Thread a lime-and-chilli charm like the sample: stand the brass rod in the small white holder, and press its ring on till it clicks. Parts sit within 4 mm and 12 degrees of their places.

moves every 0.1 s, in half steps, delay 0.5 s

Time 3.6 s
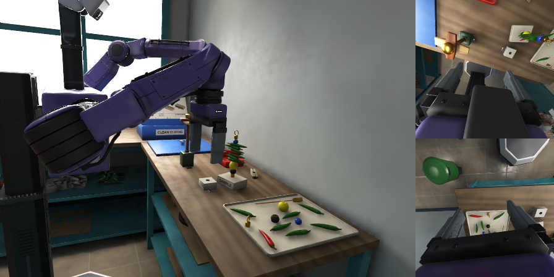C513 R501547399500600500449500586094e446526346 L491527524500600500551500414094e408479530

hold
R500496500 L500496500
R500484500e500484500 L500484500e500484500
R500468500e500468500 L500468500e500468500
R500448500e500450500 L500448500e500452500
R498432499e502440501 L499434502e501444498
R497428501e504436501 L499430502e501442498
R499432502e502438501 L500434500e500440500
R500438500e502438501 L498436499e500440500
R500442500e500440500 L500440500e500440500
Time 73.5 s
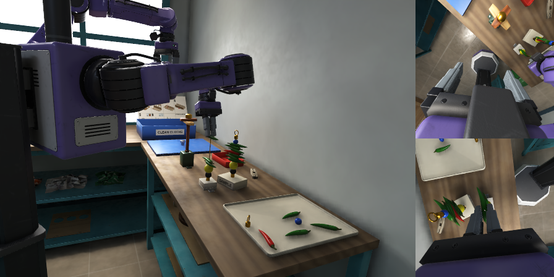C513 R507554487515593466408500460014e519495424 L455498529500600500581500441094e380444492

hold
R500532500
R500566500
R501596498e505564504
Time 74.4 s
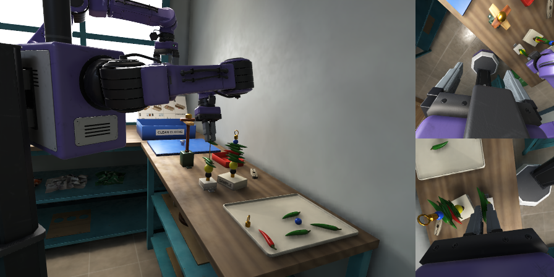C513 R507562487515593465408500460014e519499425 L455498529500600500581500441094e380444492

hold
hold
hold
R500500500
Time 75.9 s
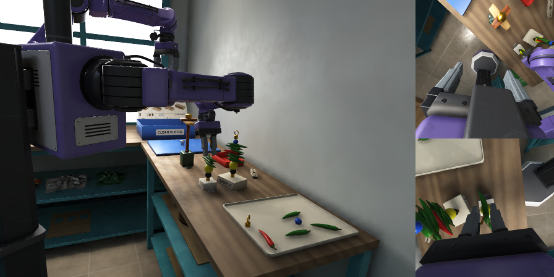C513 R510570480515593466408500460026e523504419 L455498529500600500581500441094e380444492

R573528335498516499500
R573538337498516499500
R572546339498516499500
R571556340498516499500
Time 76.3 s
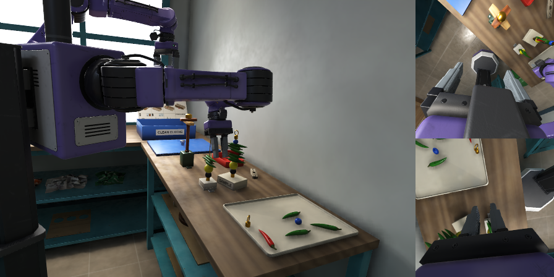C513 R521568457513593465406500465026e529503395 L455498529500600500581500441094e380444492

R571562342498516499500
R566572349498512499500
R563578359500510500500
R549578386
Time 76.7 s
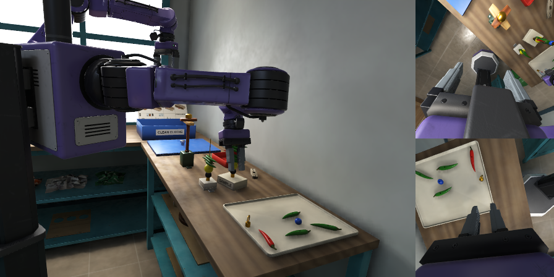C513 R532573433510593464404500473026e527505370 L455498529500600500581500441094e380444492

R537570417
R522548453
R510526478
hold
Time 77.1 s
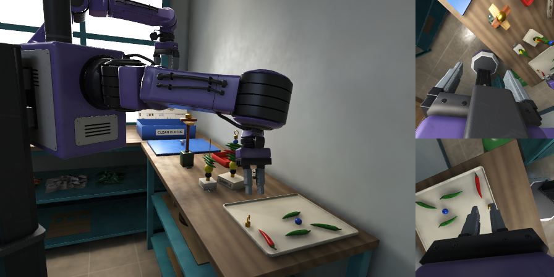C513 R543584410507593463402500481026e520508352 L455498529500600500581500441094e380444492

hold
hold
R500522500
R500542500
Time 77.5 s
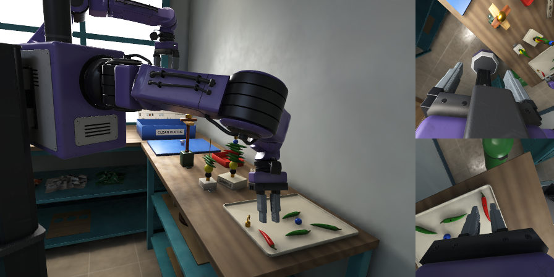C513 R548593400506593463402500482026e517509347 L455498529500600500581500441094e380444492

R500556500
R500554500
R499542502
R500528500
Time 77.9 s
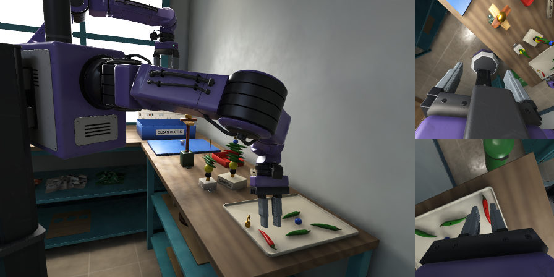C513 R548593399507593464402500482026e517509347 L455498529500600500581500441094e380444492

hold
R498508499
hold
hold
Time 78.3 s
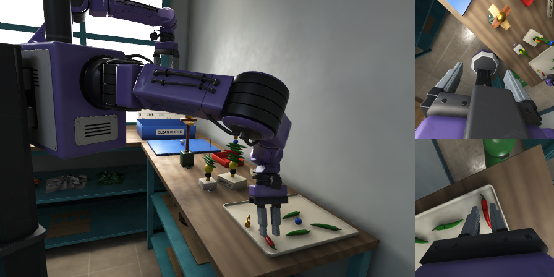C513 R548601399507593463402500482026e519509351 L455498529500600500581500441094e380444492

hold
R500500500500500500484
hold
hold
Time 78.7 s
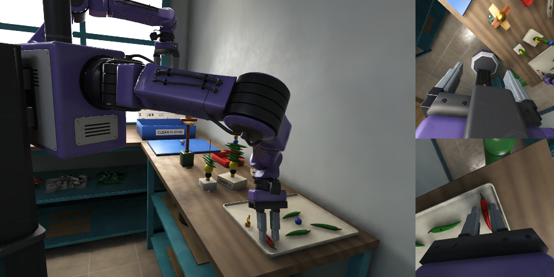C513 R548603399507593463402500482026e520510352 L455498529500600500581500441094e380444492

hold
hold
R500498500500500500495
R500498500500500500504
hold
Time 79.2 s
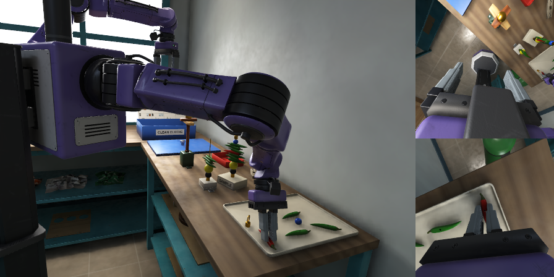C513 R548603399507593463402500482013e520510352 L455498529500600500581500441094e380444492

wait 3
R498472506
R495442515
R483406545
R469388578498498499500
R457386614498494499500
R449392637498490499500e542492580 Le501500498
R444404652499486502500
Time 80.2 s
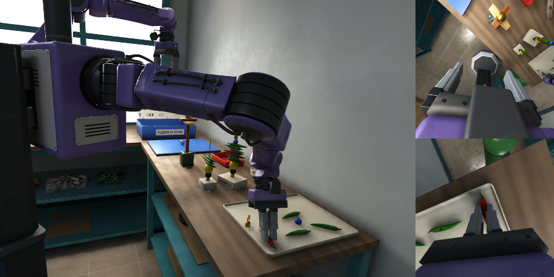C513 R548599400507593464402500482013e519509351 L455498529500600500581500441094e380444492

R440412659499486502500
R436422662499484502500
R438424665500484500500
R436428664500484500500e520468653
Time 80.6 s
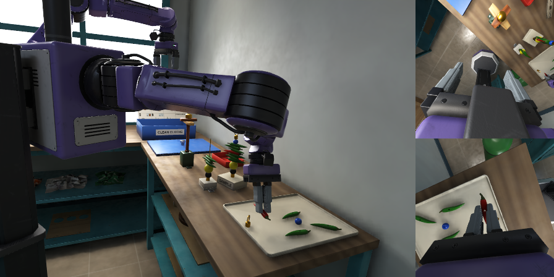C513 R542582417509593463402501479013e522508356 L455498529500600500581500441094e380444492

R435430666500484500500e507470661
R435434666502484501500
R434436668502486501500
R435440666502488501500
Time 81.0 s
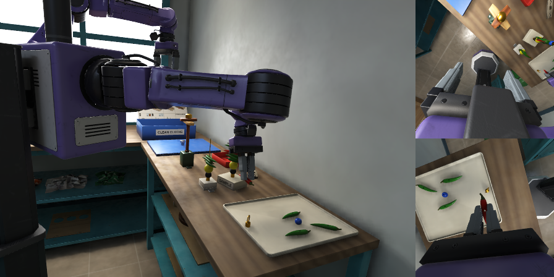C513 R532570441511593464404500471013e529505376 L455498529500600500581500441094e380444491

R439442661e447464655
R447450638503494499500e445472631
R458460610e450486603
R472476569
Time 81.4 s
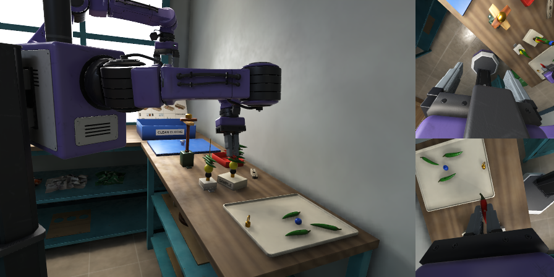C513 R522560466513593464407499463013e528500400 L455498529500600500581500441094e380444491

hold
hold
R501500503500500500500
hold
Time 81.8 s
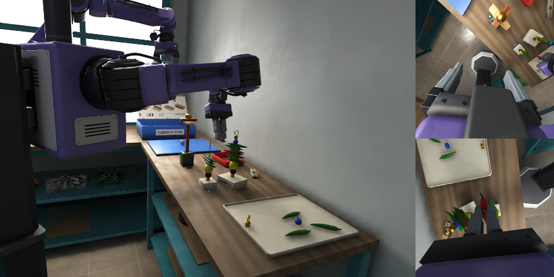C513 R515553486515593465408500461013e520494422 L455498529500600500581500441094e380444491

hold
hold
R487500494
R477500486
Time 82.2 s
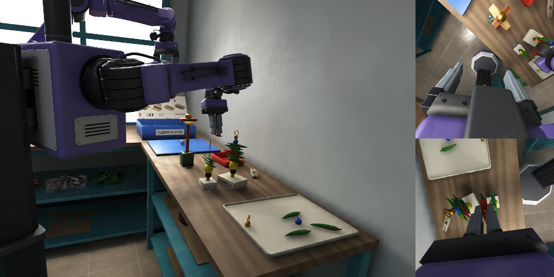C513 R513551490515593466408500460013e518494426 L455498529500600500581500441094e380444491

R469502481
R467504480
R474506485
R482508490
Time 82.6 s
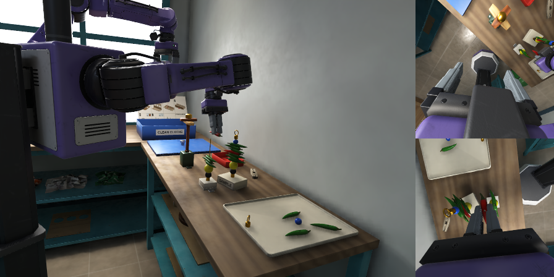C513 R512551490515593466408500460013e518494426 L455498529500600500581500441094e380444492

R491508495
R495508496
R498508499
R500510500
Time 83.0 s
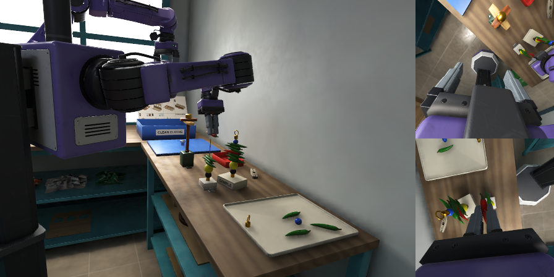C513 R508552487515593466408500460013e518493425 L455498529500600500581500441094e380444492

R500512500
R500512500
R500510500
hold
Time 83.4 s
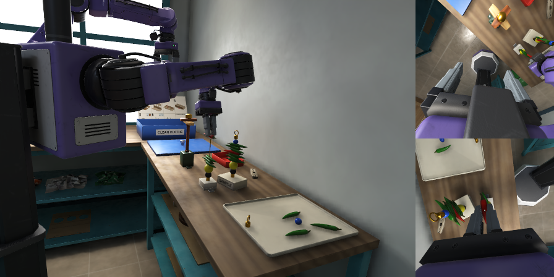C513 R507553486515593466408500460013e519493424 L455498529500600500581500441094e380444492

hold
hold
hold
R498528499e504526501
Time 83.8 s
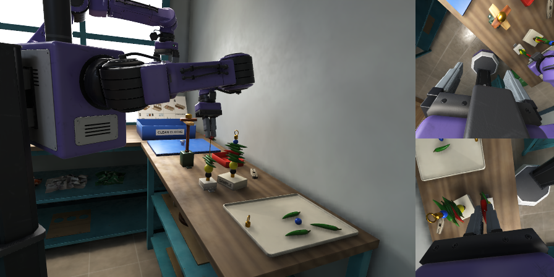C513 R507555486515593466408500460013e519494424 L455498529500600500581500441094e380444491

R498556499
R499582497
R501588498
R501572498
R498552499
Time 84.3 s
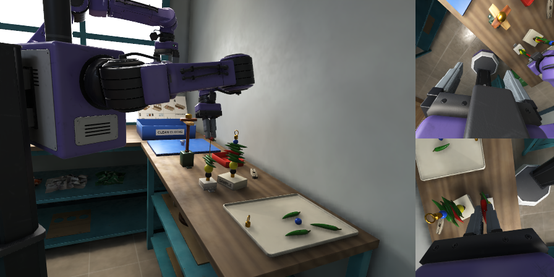C513 R507556487515593466408500460013e519495425 L455498529500600500581500441094e380444492

R498530499
R498518499500500500512
hold
R500504500
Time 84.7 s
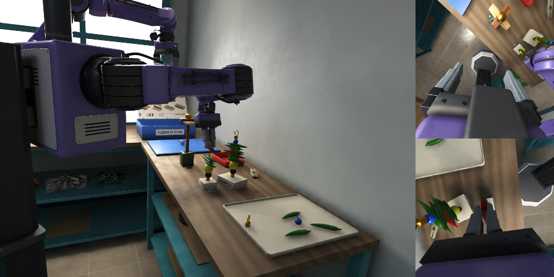C513 R507569486515593465408500461013e519503425 L455498529500600500581500441094e380443492

hold
hold
hold
R502474494e506492489 Le500502500
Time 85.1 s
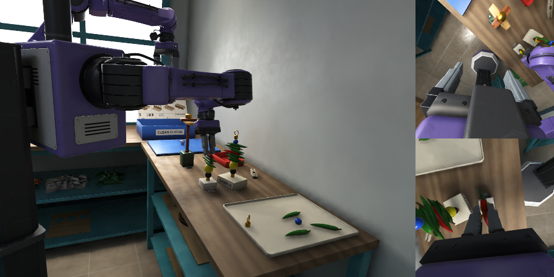C513 R507572486515593465408500461025e519505426 L455498529500600500581500441094e380443492

R508448482502502501500
R524428449502510501500
R544428414502520501500
R564446387504538501500e545464374
R579470375506556502500e542482358
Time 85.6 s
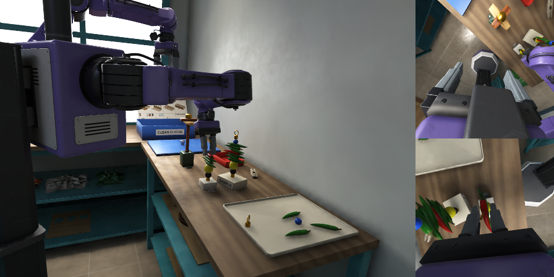C513 R507572486515593465408500461025e519505425 L455498529500600500581500441094e380443492

R589494376508572503500e534504357
R594510384509582503500
R599524394510586501500
R602534404509588499500
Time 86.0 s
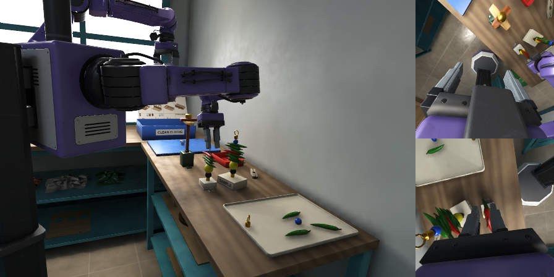C513 R512561477512593466405501468025e524498414 L455498529500600500581500441094e380443492

R606544413510588497500
R609550421508588494500
R613556429508588494500e494530430
R617562436508586494500
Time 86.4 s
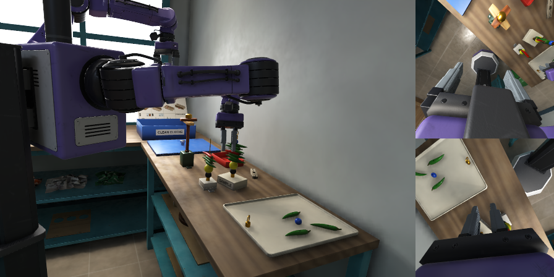C513 R526561459498595469400500507025e529499393 L455498529500600500581500441094e380444492

R621568444507584492500
R622576453507580492500
R625586460505568491500
R625594469504554493500
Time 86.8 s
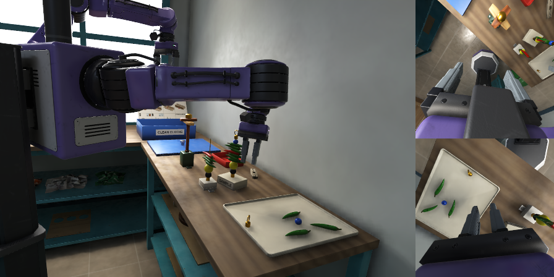C513 R543568447486596477414500551025e529502379 L455498529500600500581500441094e380444492

R609590478502534494500
R582580488
R550554496501506496500
hold
